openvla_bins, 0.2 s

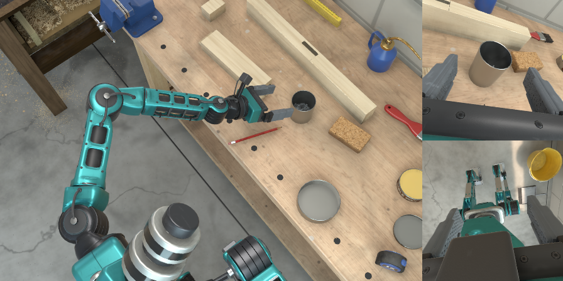R 76 282 1008, 6 40 92, 61 71 -35, 94. L 196 -114 1393, 88 -16 44, 42 69 -59, 94. Camera 1364, -6 -40 -92

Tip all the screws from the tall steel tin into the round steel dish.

128 128 128 128 128 128 255 132 131 126 150 127 142 255
